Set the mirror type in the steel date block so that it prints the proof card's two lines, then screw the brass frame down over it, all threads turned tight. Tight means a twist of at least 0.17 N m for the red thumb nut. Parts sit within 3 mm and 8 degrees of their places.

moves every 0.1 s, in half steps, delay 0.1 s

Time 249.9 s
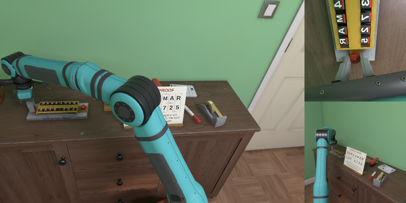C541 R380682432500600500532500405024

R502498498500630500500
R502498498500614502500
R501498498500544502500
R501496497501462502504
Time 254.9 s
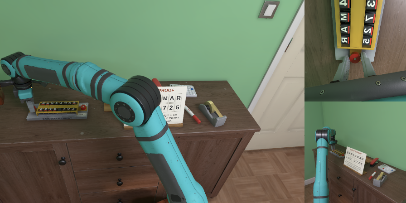C541 R380682432500600500549500413028

R503496500500538500494
R501496499500600500500
R501496498500624500500
R501496498500630500497
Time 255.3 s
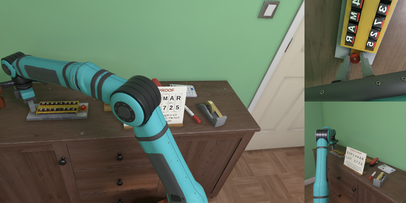C541 R380683432500600500550500413023

R501496498500630500500
R502496498500630500496
R502496498500614502508
R501496498500544502500
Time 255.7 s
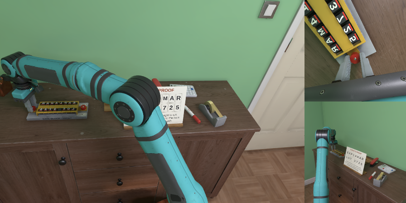C541 R380683432501600500484500401023

R501496497501462502510
R501496497500400500505
R502496499500376500500
R502496500500370500500
